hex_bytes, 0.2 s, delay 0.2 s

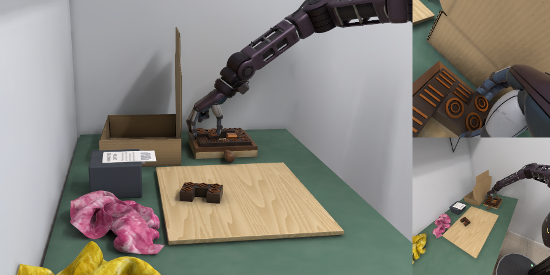R 3 392 1455, 0 100 0, -99 0 -14, 50, tips 12 7 105, 20 70 105, 5 70 105, -9 35 47, -18 35 42. Base. Camera 1224, 0 27 96, 100 -1 0

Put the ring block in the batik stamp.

7FF8068167F07F08008FE800800800800800800800800800800800800800800800800800800
